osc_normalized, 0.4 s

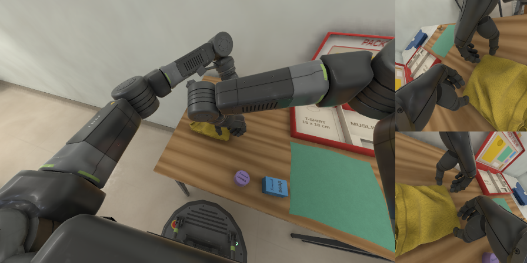R 434 0 52, -1 2 -100, 65 -76 -2, 27, tips 15 26 124, 21 68 125, 4 68 126, -13 68 122, -28 70 109. L 546 -6 53, 1 2 -100, 54 84 2, 26, tips 15 -26 125, 21 -68 125, 4 -67 126, -12 -68 122, -28 -70 109. Base. Camera 148 19 456, 53 16 -83, 24 -97 -4

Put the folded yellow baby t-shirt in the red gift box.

[0.001, -0.006, -0.055, 0.000, 0.000, 0.000, 0.45, 0.000, 0.000, 0.000, 0.000, 0.000, 0.000, 0.000, 0.000, 0.000, 0.000, 0.000, 0.000, 0.000, 0.000, 0.000, 0.003, -0.008, -0.059, 0.000, 0.000, 0.000, 0.46, 0.000, 0.000, 0.000, 0.000, 0.000, 0.000, 0.000, 0.000, 0.000, 0.000, 0.000, 0.000, 0.000, 0.000, 0.000, 0.000, 0.000, 0.000]
